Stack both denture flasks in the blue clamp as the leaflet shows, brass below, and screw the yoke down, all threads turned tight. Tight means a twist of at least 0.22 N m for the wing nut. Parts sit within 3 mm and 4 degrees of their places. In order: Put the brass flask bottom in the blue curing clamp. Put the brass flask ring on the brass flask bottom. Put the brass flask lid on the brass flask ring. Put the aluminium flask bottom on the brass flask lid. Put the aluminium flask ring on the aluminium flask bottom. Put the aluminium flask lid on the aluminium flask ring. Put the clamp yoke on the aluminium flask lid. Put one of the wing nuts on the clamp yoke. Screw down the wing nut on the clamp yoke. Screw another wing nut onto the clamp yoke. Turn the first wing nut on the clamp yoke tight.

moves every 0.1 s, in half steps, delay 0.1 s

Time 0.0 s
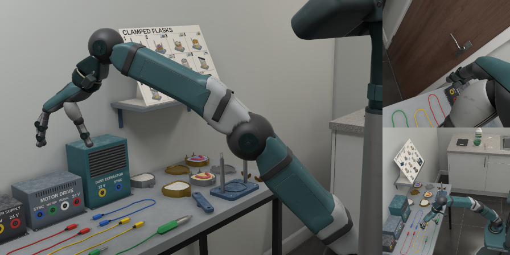C514 R427567483500600500402500521096t515488623i521606624m504606625e528564466

hold
Rm500498500
Ri498500500m500481499
Ri496500500m500456485
Ri495500500m501445462
Rm502459456
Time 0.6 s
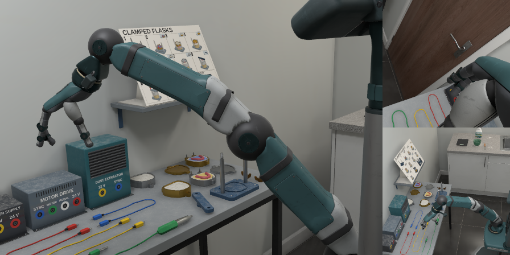C514 R427567483500600500402500521091t515488623i519605624m504584622e528564466

Ri498500500m502483469
Rm501496487
Rm500499494
Rm500500495
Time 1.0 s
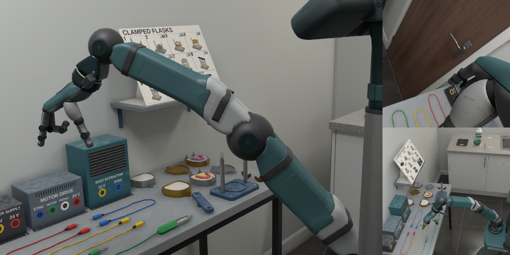C514 R427567483500600500402500521072t515488623i516605624m506544578e528564466

R500496500
R500490500e500490500
R500480500e503476499
R502468501e504464500
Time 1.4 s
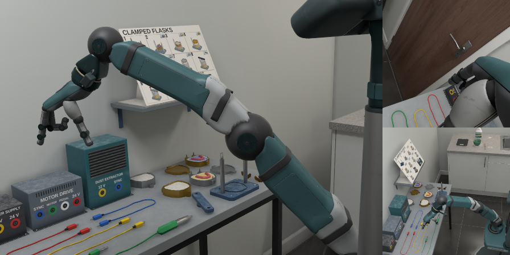C514 R427566483500600500402500521072t515488623i516605624m506544574e528563466

R502460501e500462500
R500452500e490466502
R500446500e481474505
R500450500e486470503
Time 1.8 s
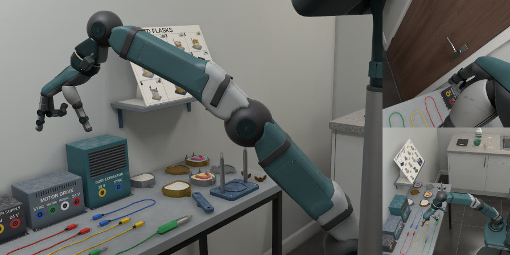C514 R427558483500600500402500521072t515488623i516605624m506544574e528556466

R499456502e496462500
R500458500e500456500
R500458500e504452500
R500458500e504452500
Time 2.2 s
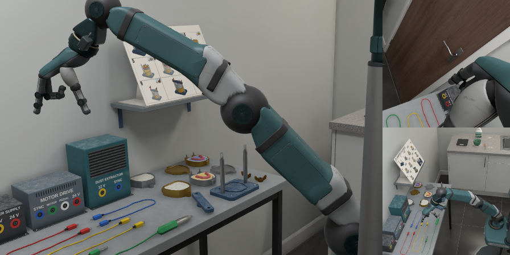C514 R427547483500600500402500521072t515488623i516605624m506544574e526549466

R500454500e500456500
R500454500e497458501
R500458500e503454499
R500456500e500458500
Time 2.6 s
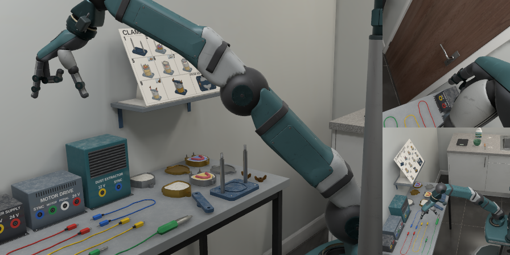C514 R427538483500600500402500521072t515488623i516605624m506544574e526540466

R502456501e503454499
R500458500e502454501
R500456500e500456500
R500456500e500456500
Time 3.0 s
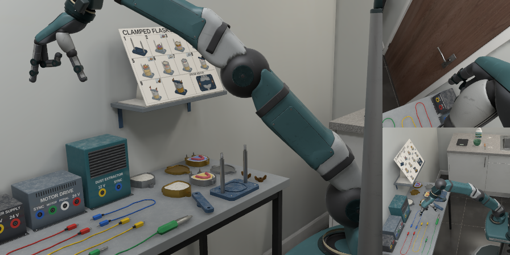C514 R427529483500600500402500521072t515488623i516605624m506544574e526530466

R500454500e497458501
R500456500e502454501
R500456500e502454501
R500456500e503454499
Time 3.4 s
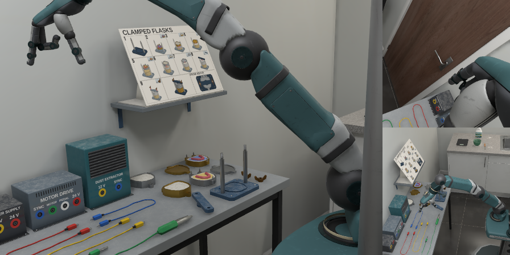C514 R427520483500600500402500521072t515488623i516605624m506544574e526522466

R502454501e500456500
R500458500e504452500
R500466500e517442496
R500478500e517452496
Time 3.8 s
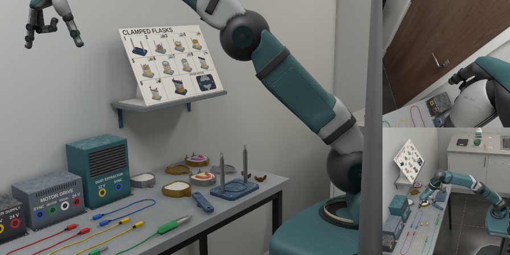C514 R427511483500600500402500521072t515488623i516605624m506544574e526512466

R502488501e509474499
hold
hold
hold
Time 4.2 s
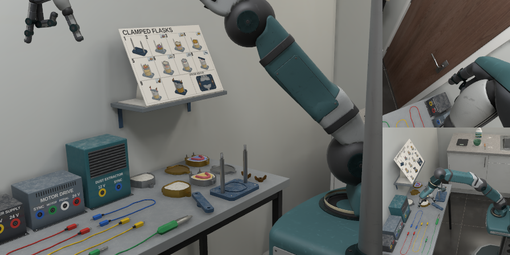C514 R427509483500600500402500521072t515488623i516605624m506544574e529505466

hold
R515522489497502497500
R534548475494502493500
R554568464494502489500
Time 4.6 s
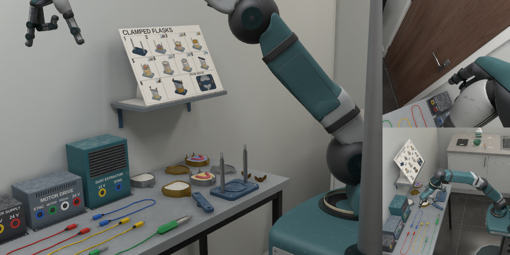C514 R428513482502600499402502522072t515488623i516606624m506544574e531504465

R563576459492504488500
R559586458491504485500
R560586456491504485500
R562586457492502484500
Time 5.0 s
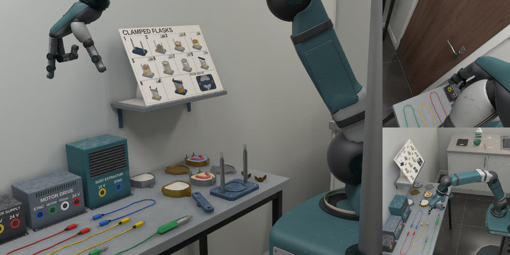C514 R441529473510599493403511523072t515488623i516606624m506544574e548494460

R562586455494502484500
R560586456494502484500
R560584456494504484500
R560584456494504484500
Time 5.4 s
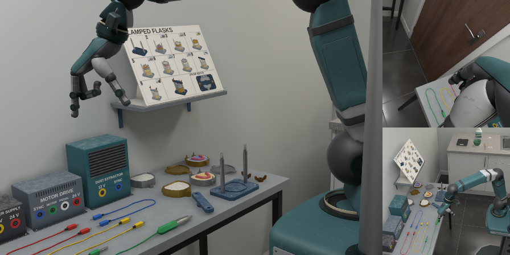C514 R454546464520597488406523524072t515488623i516606624m506544574e558490457

R560584456495502485500
R561586454495500485500
R561586454495500485500
R561586454496502483500
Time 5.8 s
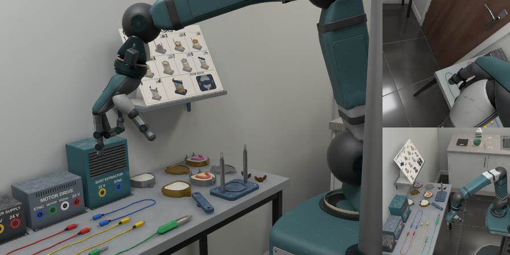C514 R466564455530594484409533524072t515488623i516606624m506544574e565489456

R560582456496500483500
R551570461497500486500
R538554471499500491500
R522530483500500496500
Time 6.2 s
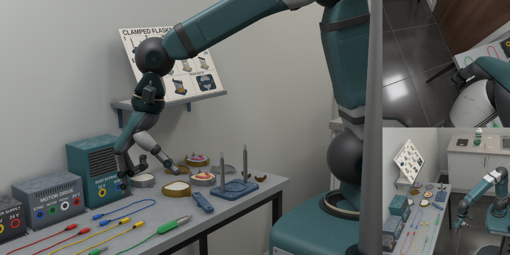C514 R478580446539590482413543524072t515488623i516606624m506544574e566489454

hold
hold
hold
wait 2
R500500500 B500500497
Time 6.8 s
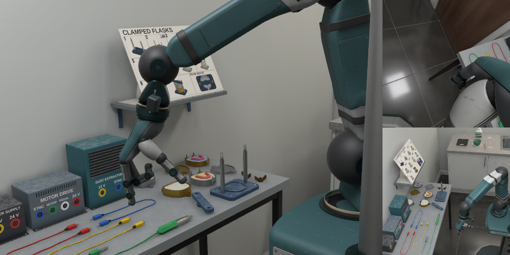C514 R480582445541590481413544524072t515488623i516606624m506544574e566489454

B500500491
B500500482
B500500475
B500500468
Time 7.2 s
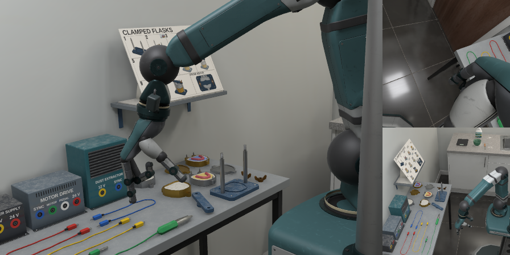C514 R480582447540590480414544526072t515488623i516606624m506544574e567489455

B500500462
R499500502 B500500455
B500500449
B500500442
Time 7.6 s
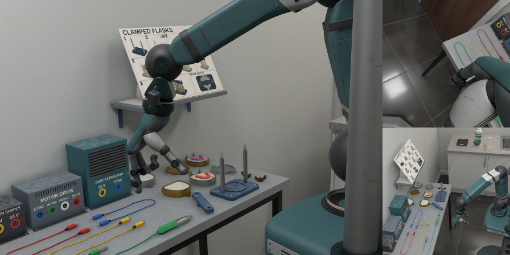C514 R481582461537590476418544536072t515488623i516606624m506544574e568489457

B500500437
R502498501 B500500432
B500500428
R502500501 B500500424
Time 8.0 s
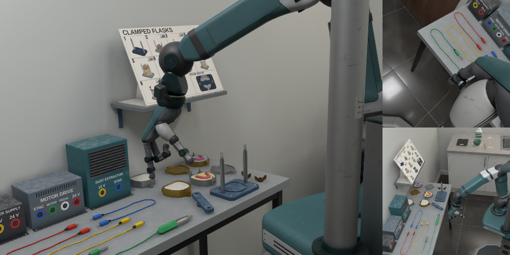C514 R486582481532590469426544550072t515488623i516606624m506544574e571489461

B500500420
B500500417
B500500415
B500500413
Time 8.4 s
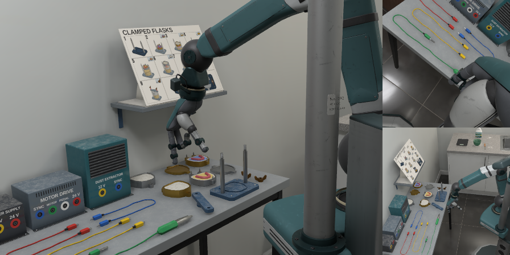C514 R497582504524589463439544566072t515488623i516606624m506544574e575489465

B500500411
B500500410
B500500410
R502500501 B500500411
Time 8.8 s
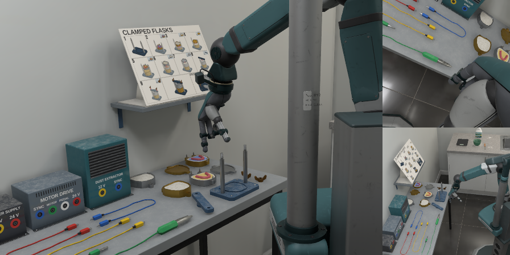C514 R513582523516589458455544578072t515488623i516606624m506544574e581489468

B500500412
B500500413
B500500415
B500500418
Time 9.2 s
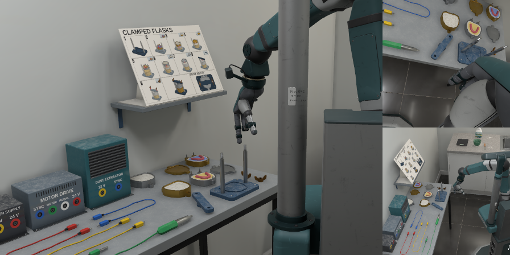C514 R535582540505589456476544587072t515488623i516606624m506544574e587489469

B500500422
B500500426
B500500431
B500500436
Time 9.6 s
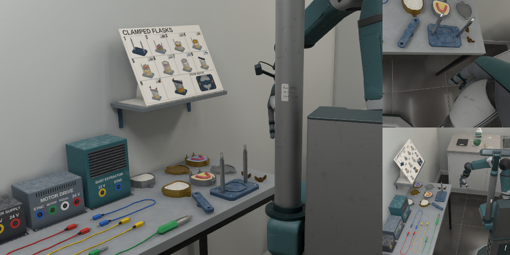C514 R558582549495590456496544590072t515488623i516606624m506544574e593489469

B500500441
B500500446
R500500500 B500500452
B500500459
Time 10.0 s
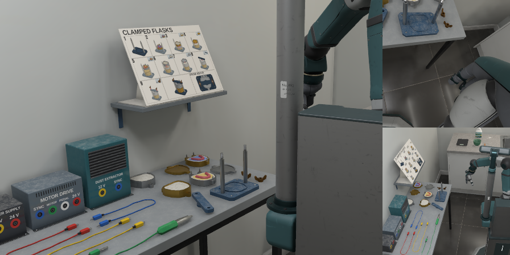C514 R579582554486590458514544589072t515488623i516606624m506544574e597489469

R498498499 B500500466
B500500473
B500500480
R500500500 B500500487
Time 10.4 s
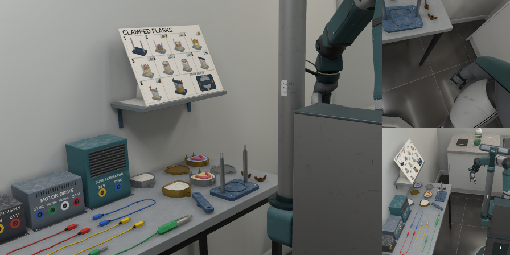C514 R588582554483590459521544587072t515488623i516606624m506544574e600489468

hold
B504500502
B511500510
B520500519
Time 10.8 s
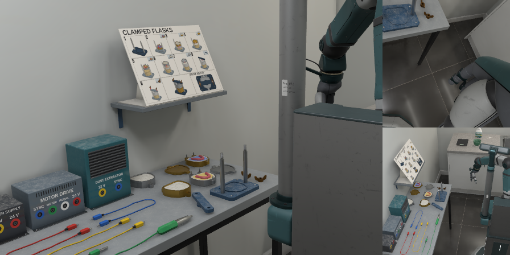C514 R591582554482590459523544587072t515488623i516606624m506544574e601489468

R503502503 B529501528
R499502502 B537501536
B544502542
R499500502 B551502548
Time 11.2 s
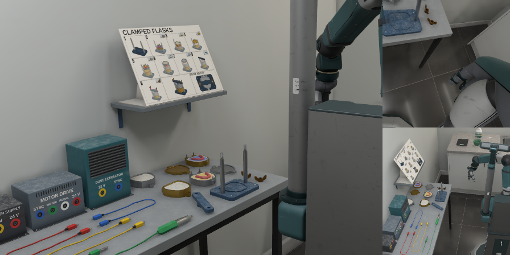C514 R590582562485590458517544588072t515488623i516606624m506544574e607489476

B558503554
R499500502 B564503559
B568504564
B571504566
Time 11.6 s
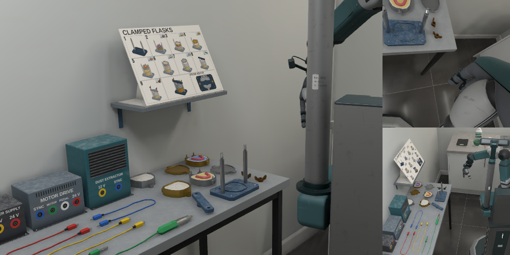C514 R587582580492590456501544590072t515488623i516606624m506544574e617489496

B573505569
B574505569
B575505570
B574505568
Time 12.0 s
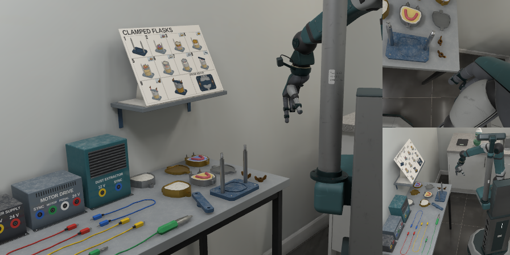C514 R581582597500589455485544589072t515488623i516606624m506544574e625489522

B572505567
B569505564
B565504559
B560504554
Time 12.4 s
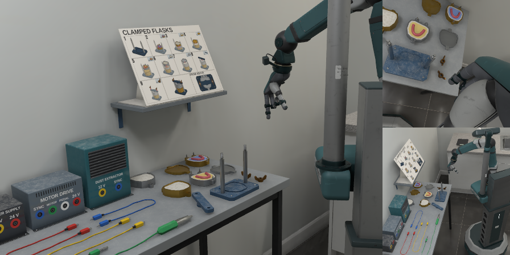C514 R571582615509589456468544584072t515488623i516606624m506544574e629489550

B554503549
B547503543
B540502536
B532502529
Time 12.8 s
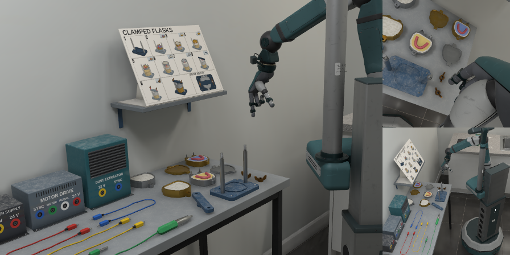C514 R560582628515589458456544578072t515488623i516606624m506544574e628489572

B524501520
R501500498 B515501513
R503500499
hold
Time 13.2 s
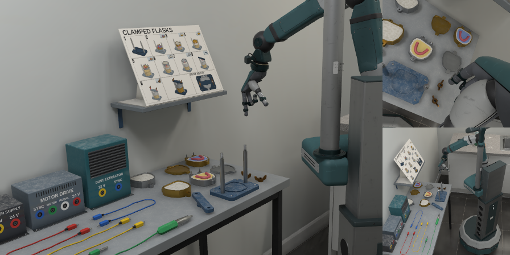C514 R555582633518589459451544575072t515488623i516606624m506544574e626489582

R501498498
hold
hold
hold
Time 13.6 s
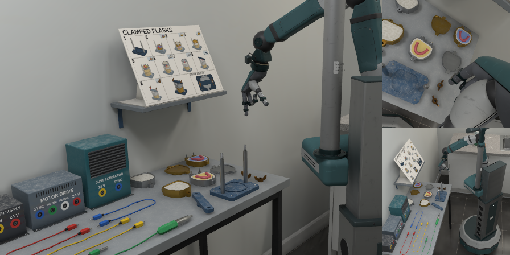C514 R555582633518589459451544575072t515488623i516606624m506544574e626489582

hold
hold
hold
B500500501
B501500509
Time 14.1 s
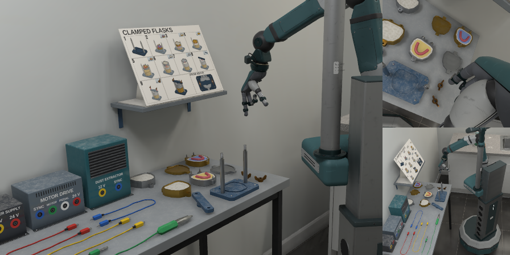C514 R555582633518589459451544575072t515488623i516606624m506544574e626489582

B502500525
B503500543
R498500499 B503500557
R499500497 B504500565
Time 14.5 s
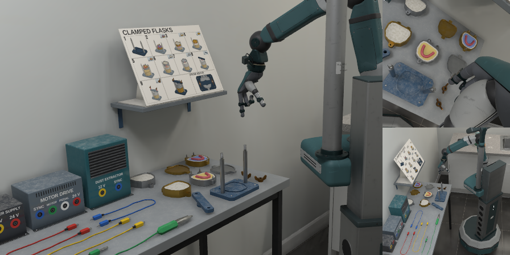C514 R552582630520589460448544573072t515488623i516606624m506544574e625489582

B504500569
B504500566
B504500557
B503500544
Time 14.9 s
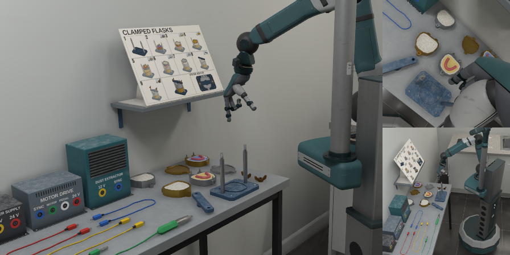C514 R539582612528589465434544560072t515488623i516606624m506544574e620489581

B501500527
hold
R502498501
hold
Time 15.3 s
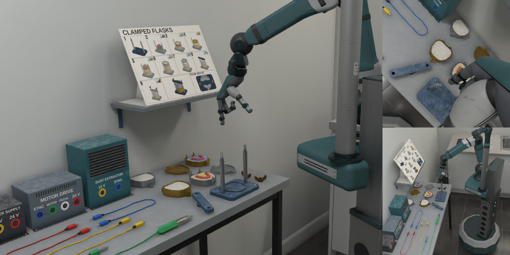C514 R534582604531589468429544554072t515488623i516606624m506544574e618489580

hold
hold
R498488510501500503500
R494482526503502503500
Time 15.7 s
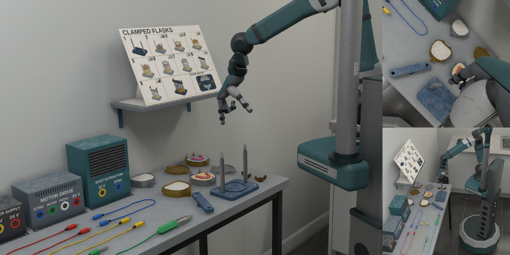C514 R534582604531590468429544554072t515488623i516606624m506544574e618489580

R487500551504502506500
R480530574507502509500
R475548591510502513500
R474554598512502514500
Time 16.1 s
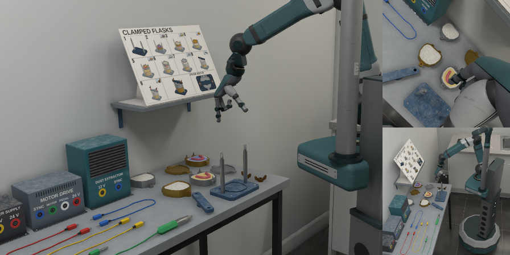C514 R531584616525592471427538557072t515488623i516606624m506544574e616489582

R476556598512502512500
R476558598512500512500
R473558599515498511500
R473558599515498511500
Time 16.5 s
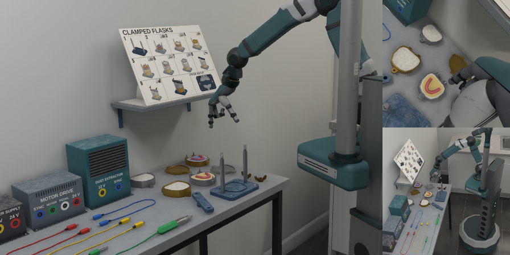C514 R525595636518596478425528560072t515488623i516606624m506544574e606493591

R475558600517498511500
R476558598517498511500
R476556598518496510500
R474556598518496510500
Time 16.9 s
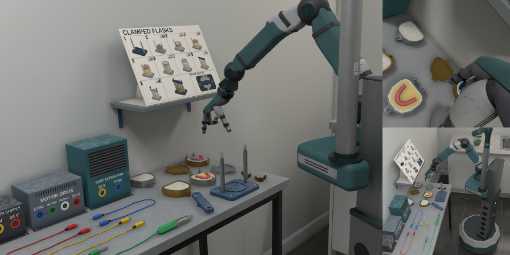C514 R520606653513598488423518562072t515488623i516606624m506544574e597499601

R473558599518496508500
R474558598518496508500
R474558598518494508500
R474558598521494507500
